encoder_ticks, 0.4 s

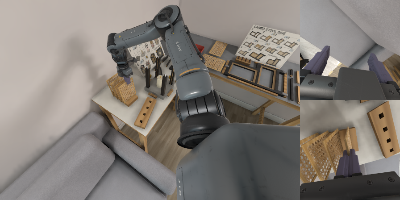R joints -31 109 2 83 -65 23 38, 358 -641 194, -7 5 -100, -81 58 9, 3. L joints 44 -11 -6 64 -11 -109 23, 634 97 176, 0 0 -100, 0 -100 0, 94. Torso joints 532. Base. Head -86 55. Camera 165 -72 795, 4 -58 -82, -100 -7 0
1695,3290,2067,2995,1305,2305,2482,3,2549,1923,1982,2775,1918,805,2306,94,532,0,0,2048,1070,2670

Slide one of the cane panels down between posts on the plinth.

1963,3321,1850,3053,1262,2333,2443,0,2549,1923,1982,2775,1918,805,2306,94,532,0,0,2048,1071,2669
